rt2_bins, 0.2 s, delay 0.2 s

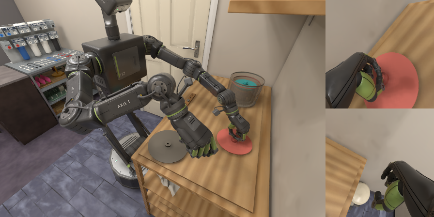R 645 -211 252, 3 1 -100, 100 0 3, 20, tips 16 23 106, 17 72 107, 6 44 74, -10 40 66, -21 39 60. L 707 132 29, 4 -1 -100, -98 19 -4, 0, tips 18 -40 105, 21 -50 106, 7 -44 67, -10 -40 59, -21 -40 53. Base. Camera 751 -480 635, -51 59 -62, 77 63 -3

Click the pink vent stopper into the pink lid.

0 127 128 128 128 128 128 201 128 128 128 128 128 128 128 128 128 128 128 128 128 128 128 128 128 128 128 128 128 255 128 128 128 128 128 128 128 127 127 127 127 128 128 127 127 128 128 128
